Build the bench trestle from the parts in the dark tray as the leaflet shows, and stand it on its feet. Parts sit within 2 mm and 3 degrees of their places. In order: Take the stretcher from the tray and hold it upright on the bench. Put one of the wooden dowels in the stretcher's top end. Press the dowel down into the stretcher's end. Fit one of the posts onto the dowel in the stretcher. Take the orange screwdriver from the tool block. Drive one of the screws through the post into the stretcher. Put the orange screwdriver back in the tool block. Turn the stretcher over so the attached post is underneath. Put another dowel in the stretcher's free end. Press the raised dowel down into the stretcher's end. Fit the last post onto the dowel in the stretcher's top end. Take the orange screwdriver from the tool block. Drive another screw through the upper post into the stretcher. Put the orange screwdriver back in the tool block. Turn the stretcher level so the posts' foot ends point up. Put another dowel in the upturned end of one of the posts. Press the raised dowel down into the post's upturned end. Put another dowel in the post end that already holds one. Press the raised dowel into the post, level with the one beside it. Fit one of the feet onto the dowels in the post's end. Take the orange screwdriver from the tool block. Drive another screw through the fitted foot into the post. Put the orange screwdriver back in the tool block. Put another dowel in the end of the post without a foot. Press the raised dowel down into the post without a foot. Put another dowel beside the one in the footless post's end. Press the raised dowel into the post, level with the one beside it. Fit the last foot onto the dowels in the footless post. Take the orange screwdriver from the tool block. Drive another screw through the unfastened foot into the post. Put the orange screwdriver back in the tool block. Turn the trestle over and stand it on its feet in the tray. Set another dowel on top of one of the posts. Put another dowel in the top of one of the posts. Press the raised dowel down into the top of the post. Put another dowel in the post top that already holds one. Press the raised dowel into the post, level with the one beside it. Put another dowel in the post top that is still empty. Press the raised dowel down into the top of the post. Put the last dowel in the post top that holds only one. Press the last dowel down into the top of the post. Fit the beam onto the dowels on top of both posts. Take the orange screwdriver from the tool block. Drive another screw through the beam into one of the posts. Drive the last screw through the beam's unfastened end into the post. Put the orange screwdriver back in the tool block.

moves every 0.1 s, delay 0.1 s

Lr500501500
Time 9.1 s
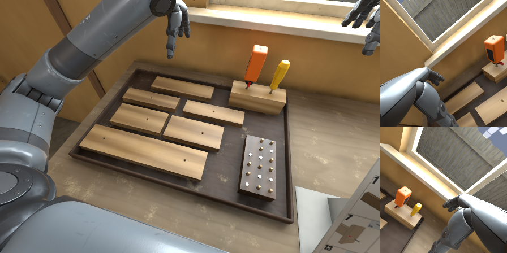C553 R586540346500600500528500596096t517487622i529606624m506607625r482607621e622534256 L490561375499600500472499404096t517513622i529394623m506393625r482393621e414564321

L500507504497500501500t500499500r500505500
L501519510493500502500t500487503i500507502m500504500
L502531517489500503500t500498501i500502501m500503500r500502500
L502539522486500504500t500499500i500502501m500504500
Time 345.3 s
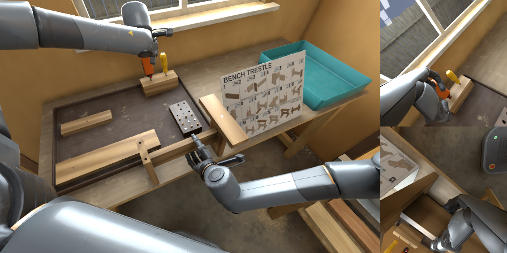C553 R503636336456501590501600500063t517505624i527584625m506585624r484585621e597571283 L462599413499600502513502401010t517473608i526436609m506456575r487460567e410525319

Ri501477497m497486498r496494500 L512515483499506500500t500497500m500500501
Ri501477497m497487498r496494500 L512515484499505500500
Ri501477497m497486498r496494500 L511516485499505500500t500496500i500501500
Ri501477497m497486497r496494500 L510517485499505500500t501491496i499510495m500500498r500500498
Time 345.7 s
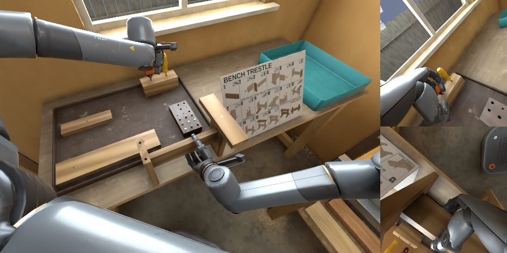C553 R503636336456501590501600500063t517505624i527584625m506585624r484585621e597571283 L467605405499600502504502400010t517473608i525437609m506456575r487460567e408526318

Ri501477497m497486497r496494499 L510518485500505500500t500498500i500500501m500500499r500500501
Ri501477497m497486497r496494499 L510518486500505500500i500497501r500500501
Ri501477497m497486498r496494500 L509519486499505500500m500500501r500500501e501502501
Ri501477497m497486498r496494500 L509519486499505499500
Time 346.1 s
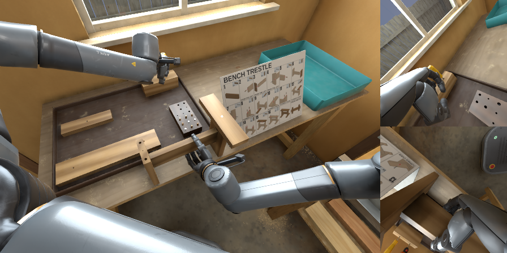C553 R503636336456501590501600500063t517505624i527584625m506584624r484585621e597571283 L472613398499600502496502400006t518470607i525438609m506456574r487460567e407529318

Ri501477497m497487498r496494500 L510519487500506499500
Ri501477497m497486497r496494500 L509520487500506500500
Ri501477497m497486497r496494500 L508521487500505500500
Ri501477497m497486497r496494500 L509521488499505500500
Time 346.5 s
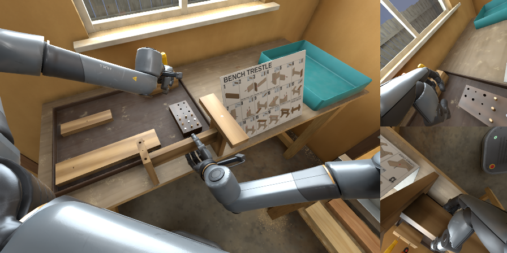C553 R503636336456501590501600500063t517505624i527584625m506585624r484585621e597571283 L475620393500600502489502401007t517470608i525437609m506456575r487460567e408531319

Ri501477497m497486497r496494500 L509520489499505500500
Ri501477497m497486498r496494500 L508521489500505500500
Ri501477497m497486498r496494500 L507521488500505500500
Ri501477497m497486497r496494500 L508521488499505500500
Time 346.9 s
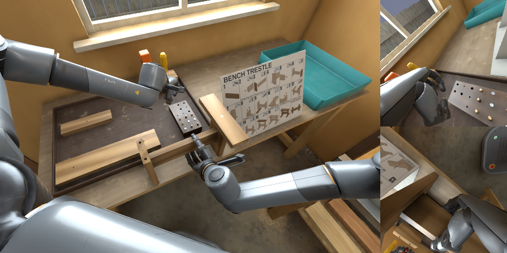C553 R503636336456501590501600500063t517505624i527584625m506584624r484585621e597571283 L479630387500600501480501402007t517470608i525437609m506456575r487460567e408535320

Ri501477497m497486497r496494499 L508521489499505500500
Ri501477497m497486497r496494499 L508522489500505500500e505510504
Ri501477497m497486497r496494500 L508521489500505499500
Ri501477497m497487498r496494500 L508521489500505499500
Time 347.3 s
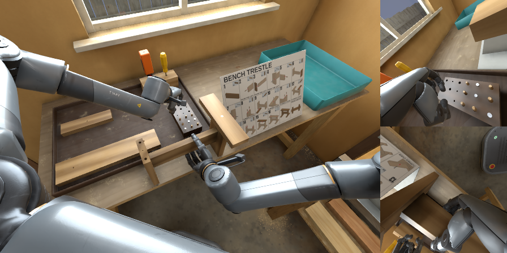C553 R503635336456501590501600500063t517505624i527584625m506584624r484585621e597571283 L483639381500600501473500404007t517470608i525437609m506456575r487460567e410540322

Ri501477497m497487498r496494500 L506517491500504500500
Ri501477497m497486498r496494500 L504511494500503500500
Ri501477497m497486497r496494500 L503507497500502500500
Ri501477497m497486497r496494500
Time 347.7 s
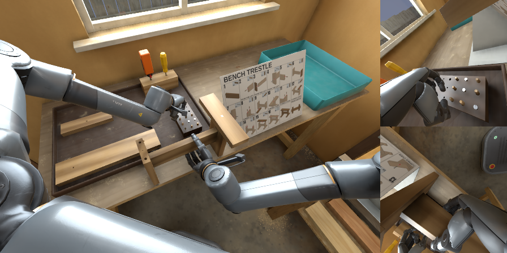C553 R503635336456501590501600500063t517505624i527584625m506585624r484585621e597571283 L485645378500600501468501405007t517470608i525437609m506456575r487460567e411544322

Ri501477497m497486497r496494500
Ri501477497m497486498r496494500 L500501500
Ri501477497m497486498r496494500
Ri501477497m497486497r496494500
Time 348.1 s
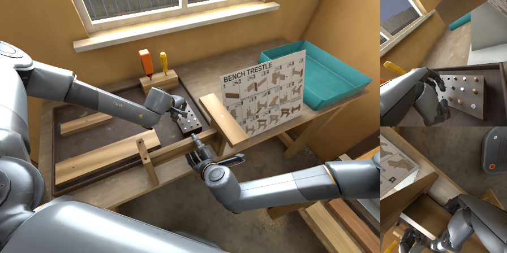C553 R503635336456501590501600500063t517505624i527584625m506584624r484585621e597571283 L485646377500600501467500405007t517470608i525437609m506456575r487460567e411545322

Ri501477497m497486497r496494499
Ri501477497m497486497r496494499
Ri501477497m497486498r496494500
Ri501477497m497486498r496494500 L501501501
Ri501477497m497486497r496494500 L501503501499501500500
Ri501477497m497486497r496494500 L501506501
Ri501477497m497486497r496494500 L500508501
Ri501477497m497486498r496494500 L500510501
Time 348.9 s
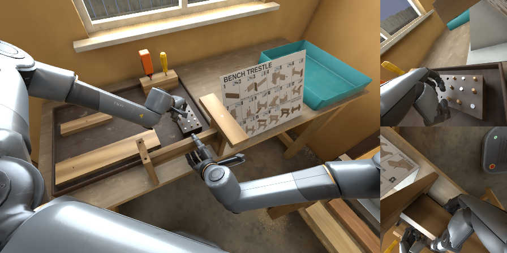C553 R503635336456501590501600500063t517505624i527584625m506584624r484585621e597571283 L486647378500600500467500406007t517470608i525437609m506456575r487460567e411546323

Ri501477497m497486498r496494500 L500510500
Ri501477497m497486497r496494500 L500509500
Ri501477497m497486497r496494500 L500507501
Ri501477497m497486497r496494500 L500505501
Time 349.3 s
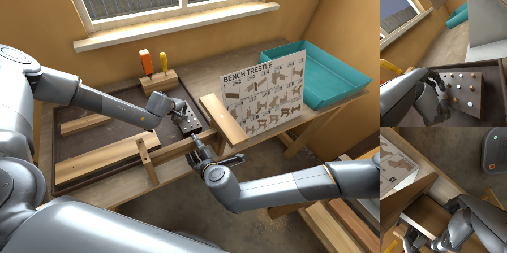C553 R503635336456501590501600500063t517505624i527584625m506585624r484585621e597571283 L486651378500600500467500406007t517470608i525437609m506456575r487460567e412549323

Ri501477497m497486498r496494500
Ri501477497m497486498r496494499
Ri501477497m497486497r496494499 L500500500t500494500i500504500
Ri501477497m497486497r496494500 Lt500493500i500505500
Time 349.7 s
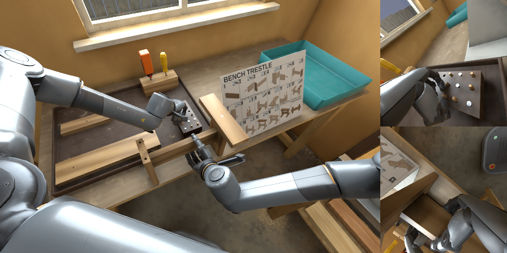C553 R503635336456501590501600500063t517505624i527584625m506585624r484585621e597571283 L486652378500600500467500406007t517470608i525437609m506456575r487460567e412550323

Ri501477497m497486497r496494500 Li500505500
Ri501477497m497486498r496494500 Li500505500
Ri501477497m497486498r496494500 Li500505500
Ri501477497m497486497r496494500 Lt500503500i500501500
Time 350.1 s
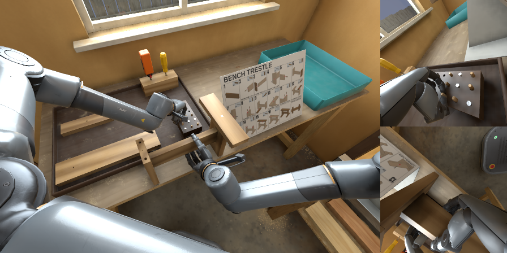C553 R503635336456501590501600500063t517505624i527584625m506584624r484585621e597571283 L486652378500600500467500406000t517464608i525442609m506456575r487460567e412550323

Ri501477497m497486497r496494500 Lt500500499i500501499m500500499r500500499
Ri501477497m497486497r496494500 Lt501496497i500503497m500500497r500500497
Ri501477497m497486497r496494500 Lt501495497i500505497
Ri501477497m497486498r496494500 Lm500500497r500500497
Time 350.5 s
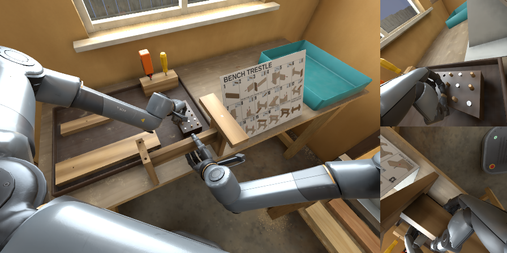C553 R503635336456501590501600500063t517505624i527584625m506584624r484585621e597571283 L486652378500600500467500406000t517465607i525444608m506456574r487460566e412550323

Ri501477497m497486498r496494500 Lt501495498i500505498m500500497r500500497
Ri501477497m497486497r496494499 Lm500500497r500500497
Ri501477497m497486497r496494499 Lm500500497r500500497
Ri501477497m497486497r496494500 Lm500500497r500500497
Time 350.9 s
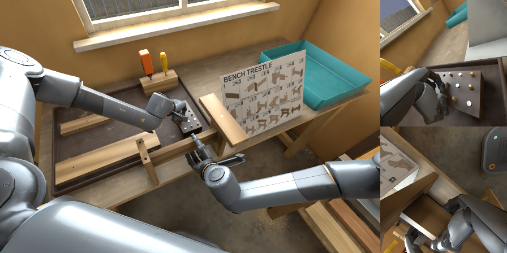C553 R503635336456501590501600500063t517505624i527584625m506585624r484585621e597571283 L486652378500600500467500406000t517464607i525445608m506456570r487460562e412550323

Ri501477497m497486498r496494500 L500498501m500500497
Ri501477497m497486498r496494500 L500494501m500500497r500499497
Ri501477497m497486497r496494500 L500490500
Ri501477497m497486497r496494500 L500488500m500499498
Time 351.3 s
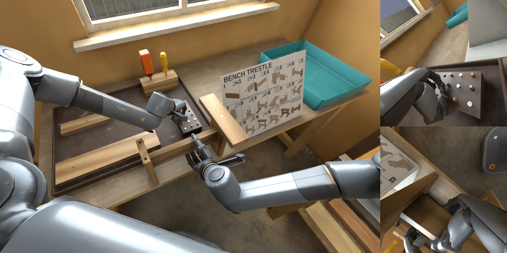C553 R503635336456501590501600500063t517505624i527584625m506584624r484585621e597571283 L486651378500600500467500406000t517464607i525445608m506456566r487459559e412549323

Ri501477497m497486497r496494500 L500485500m500499498r500499499e498486499
Ri501477497m497486497r496494500 L500482501
Ri501477497m497486498r496494500 L500481500
Ri501477497m497486498r496494500 L500483500
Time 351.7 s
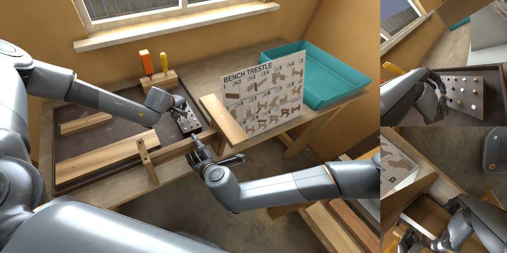C553 R503636336456501590501600500063t517505624i527584625m506584624r484585621e597571282 L486644378500600500467500406000t517464607i525445608m506455564r487458557e411544322

Ri501477497m497486497r496494500 L500490501
Ri501477497m497486497r496494499
Ri501477497m497486497r496494499
Ri501477497m497486497r496494500
